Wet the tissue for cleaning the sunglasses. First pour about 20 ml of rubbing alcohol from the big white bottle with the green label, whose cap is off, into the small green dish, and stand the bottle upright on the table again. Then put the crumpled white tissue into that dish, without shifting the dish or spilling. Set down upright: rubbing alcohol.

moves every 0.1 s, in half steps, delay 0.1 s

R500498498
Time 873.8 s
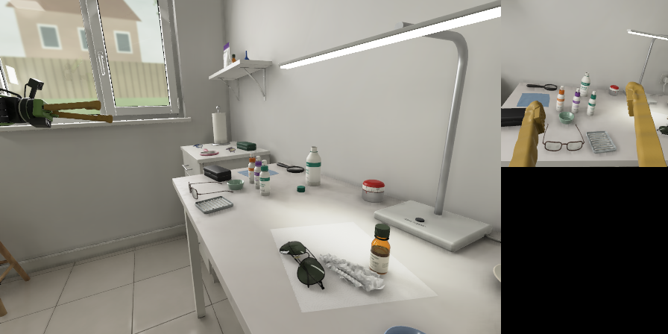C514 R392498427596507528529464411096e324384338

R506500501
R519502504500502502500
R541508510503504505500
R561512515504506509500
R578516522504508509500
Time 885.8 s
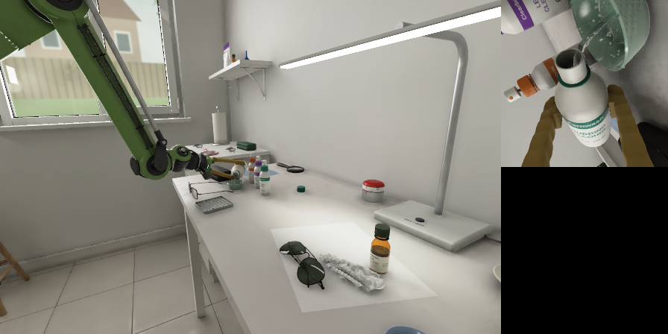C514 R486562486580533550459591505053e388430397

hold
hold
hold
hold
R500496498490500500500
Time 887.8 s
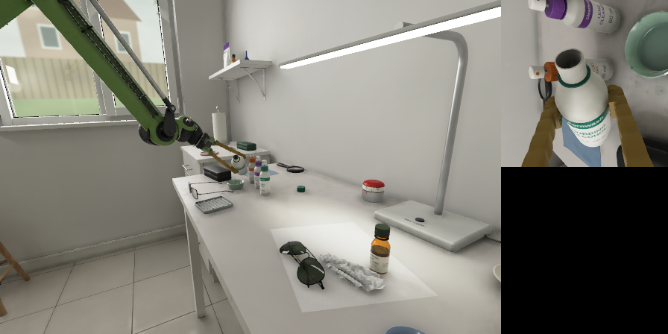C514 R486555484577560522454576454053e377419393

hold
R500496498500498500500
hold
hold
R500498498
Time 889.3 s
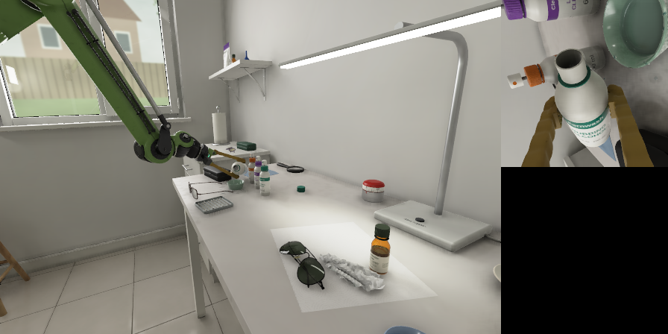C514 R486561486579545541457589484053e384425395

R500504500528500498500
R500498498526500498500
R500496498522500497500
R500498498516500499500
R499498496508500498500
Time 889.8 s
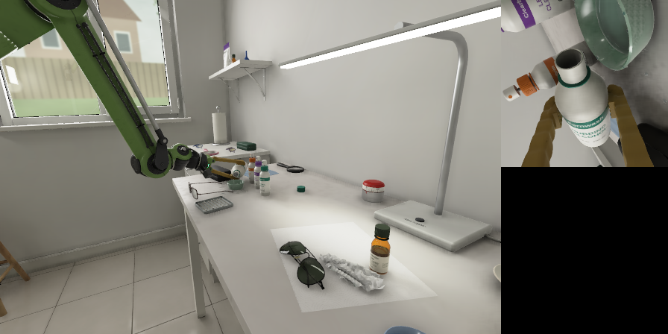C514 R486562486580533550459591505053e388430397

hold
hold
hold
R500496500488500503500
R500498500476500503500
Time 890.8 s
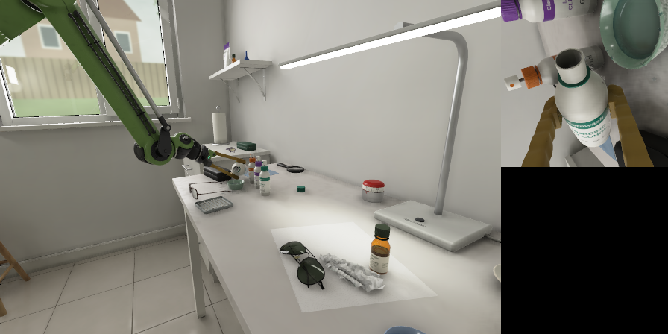C514 R486559486578550537456586475053e382423394

R501476494470500502500
R501480494472500502500
R500484492476502501500
R500488492484502501500
R501492496490500500500
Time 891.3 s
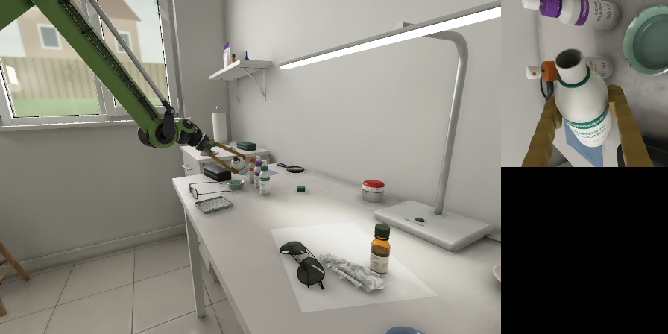C514 R486555484577560523454577456053e378419393

hold
R500498498500500500500
hold
hold
hold
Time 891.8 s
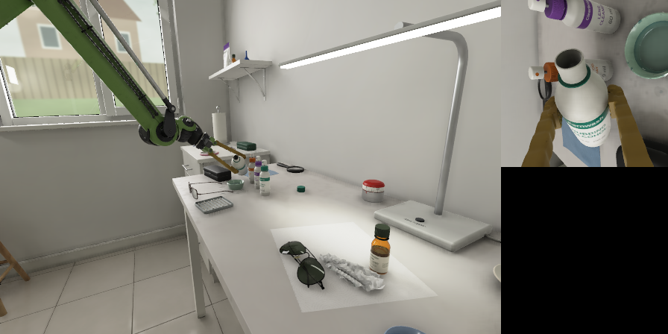C514 R486555484577560522454576454053e377419393

hold
hold
hold
R498488511498498498500
R497480525494498499500
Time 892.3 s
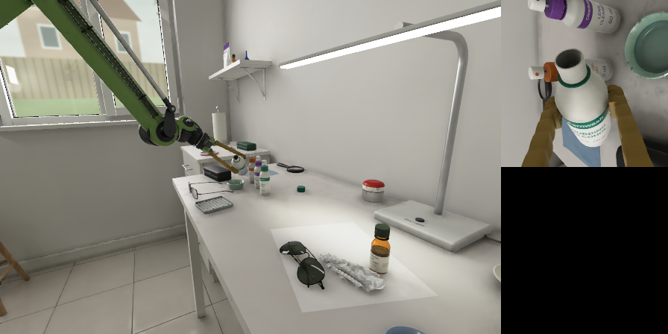C514 R486554485577560522454576453053e377419393

R501466543487498499500
R510456557483496496500
R532450561476492493500
R557448555472490492500
R579454536470488492500
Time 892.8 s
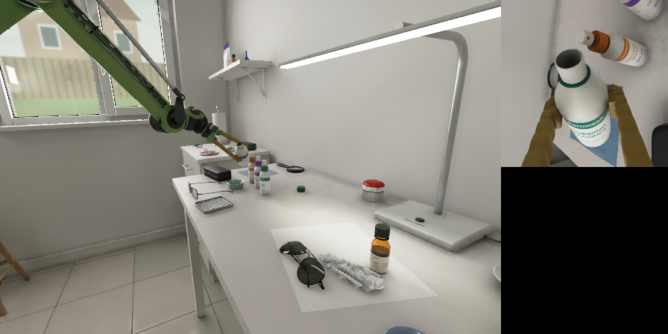C514 R491545498578561514458567439053e376420396

R592464517470488492500
R597476495470488494500
R600486478470486494500
R598496460470486494500
R591502449469486497500
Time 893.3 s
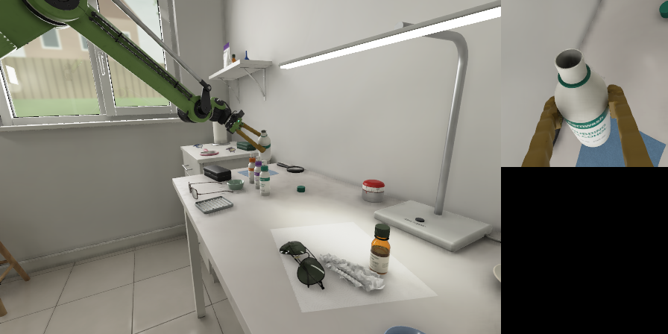C514 R517538499579561505469547417053e385429399

R586506443469486497500
R583508437471486498500
R582510435471486498500
R582510435471486498500
R580512436473486498500
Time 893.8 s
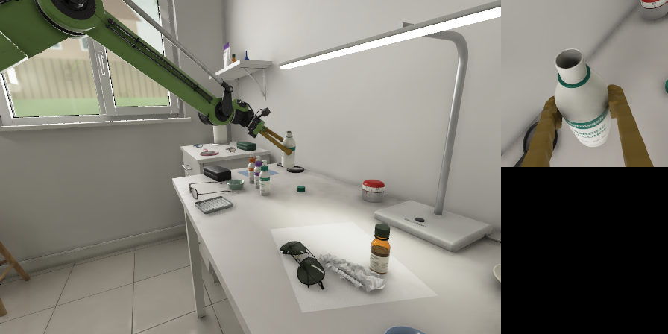C514 R543542481580560498483519403053e399438394

R576514436473488498500
R566522445477490499500
R554534456482492500500
R534540470
R517542486498498498500
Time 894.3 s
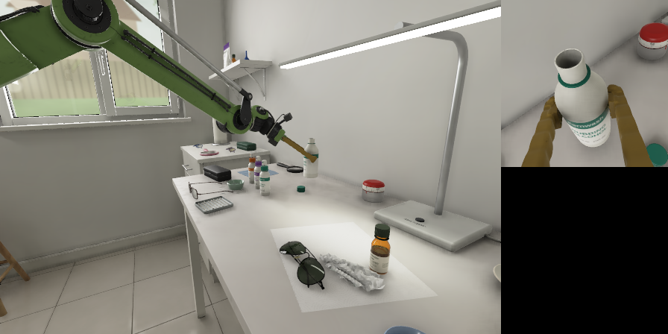C514 R559550468580559494492500400053e409446391

R505532495
R501520496500500500532
R500506498
R500500498
hold
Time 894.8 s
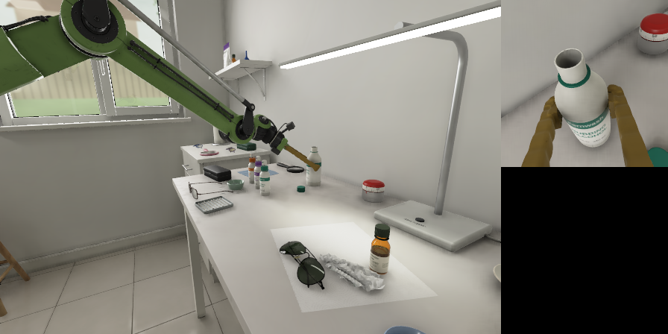C514 R560555468581559494493500400054e410450392

hold
hold
hold
hold
hold
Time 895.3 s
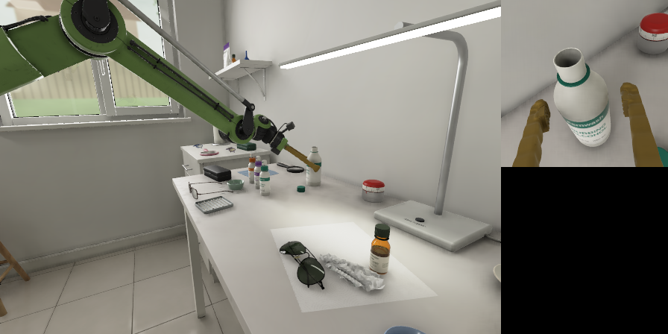C514 R560555468581559494492500400085e410450392

hold
R490488500
R476476501500500500506
R459458501500498500500
R449448501500496500511
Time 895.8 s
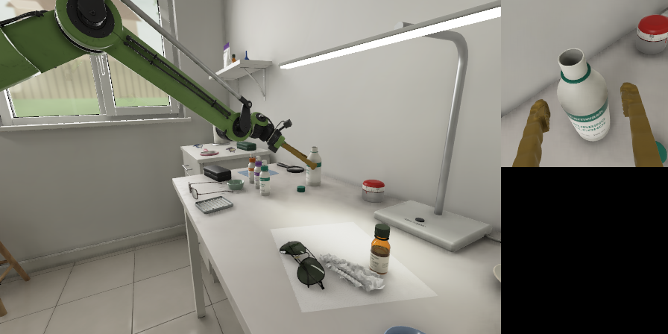C514 R555551468581559495493500400086e407444391

R443440492501494496500
R444442477503492487500
R463454453505492476500
R483472432506492470500
R493482420507490468500
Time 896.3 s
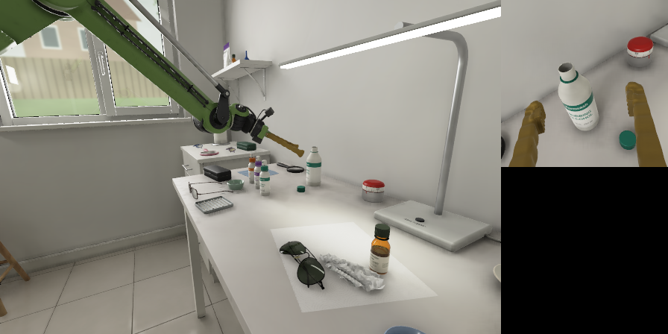C514 R544539459589545502501504400096e398428384

R493482413507488466500
R496484407505486466500
R496486405503484469500
R493484401501484469500
R494488399500482471500
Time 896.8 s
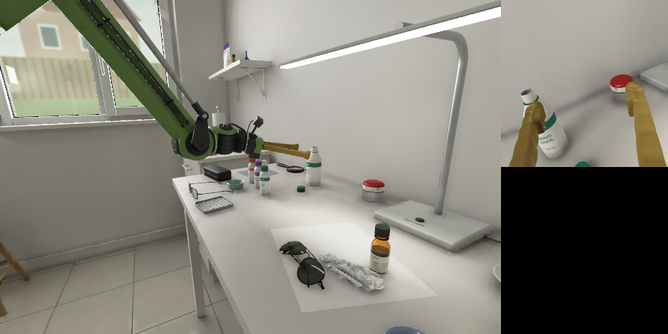C514 R542534434597515517516506402096e402425373

R494492397497480476500
R493496393496480480500
R492502395493482485500
R493504401492482490500
R493502422490486494500
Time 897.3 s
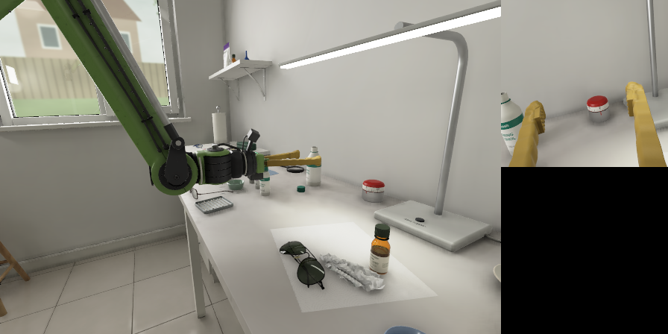C514 R540534406594501535535497406096e412426356

R496504444493490497500
R495508458494492501500
R496508454494494501500
R496508446490492502500
R496516423487486507500
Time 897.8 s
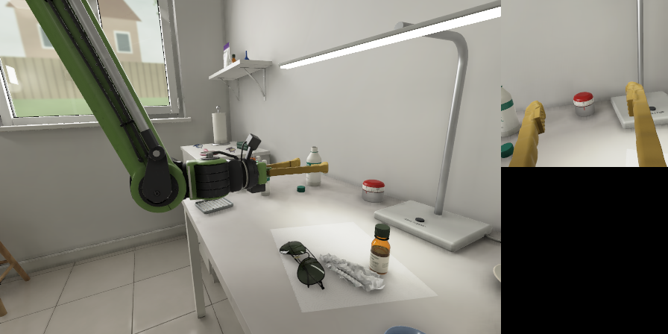C514 R538536393590503543543490410096e414425345

R493520401485484514500
R493526393482484520500
R492528395481486525500
R492528397483488526500
R491528402484490530500
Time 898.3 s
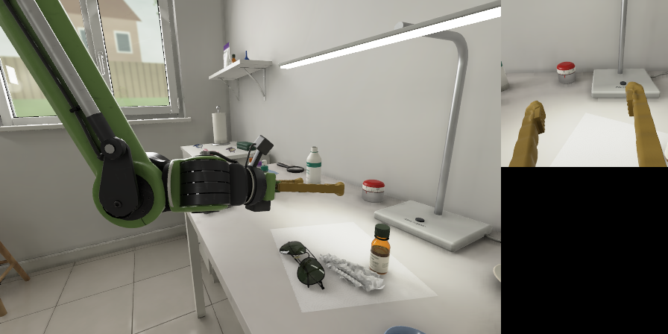C514 R536543366581526553557486419096e411419325

R492530406482492532500
R491530412483492534500
R492528416485494534500
R493526420487496534500
R493524428486498532500
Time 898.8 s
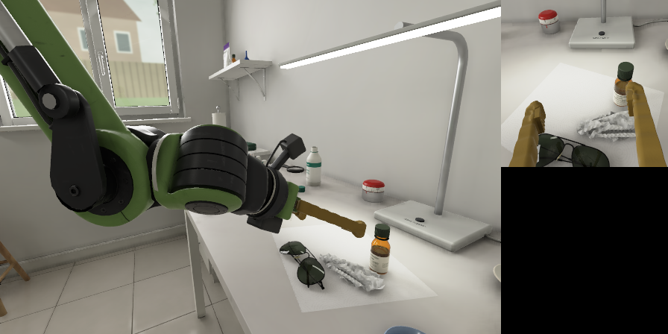C514 R534551344566554553566493425096e406415315

R493520440487500527500
R495512458492500520500
R496508472495500513500
hold
hold
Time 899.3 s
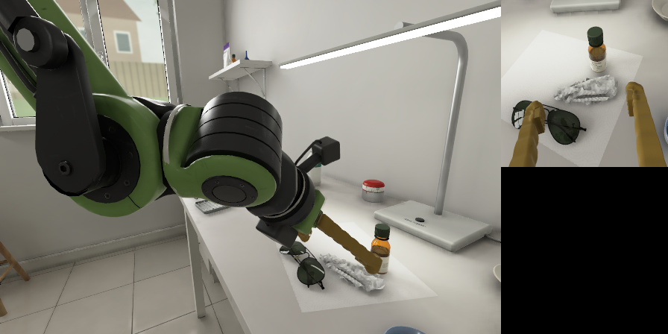C514 R533555332553570548567500426096e405415310

hold
hold
hold
hold
R500500498
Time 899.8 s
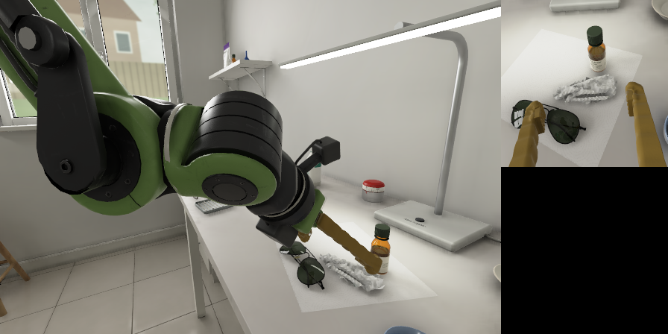C514 R533555332553570548567500426096e405415310

R500502500
hold
hold
hold
R507508505498502500500
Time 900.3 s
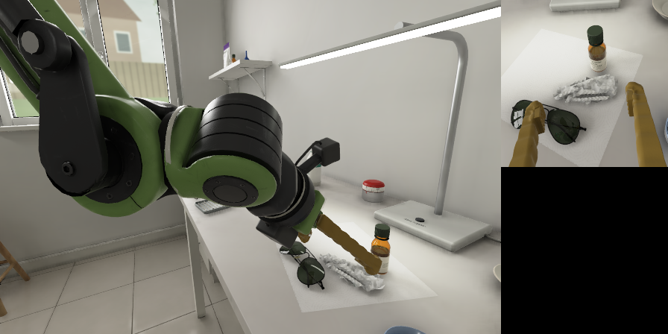C514 R533556332553570548567500426096e405415311

R515520513497506503500
R527534523495510505500
R533544530495512507500
R533546528497510507500
R527542523497506503500
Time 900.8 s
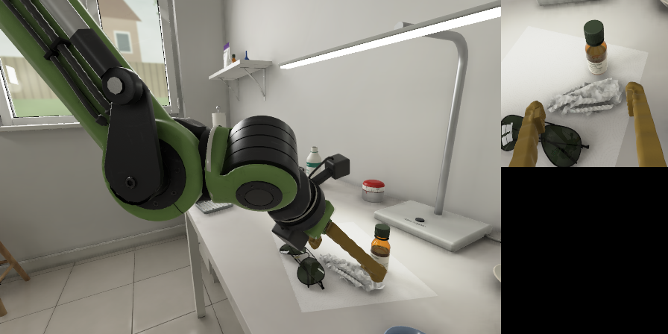C514 R540565339553574541561501421096e412421315

R519534514
R514526509
R507514503
hold
hold
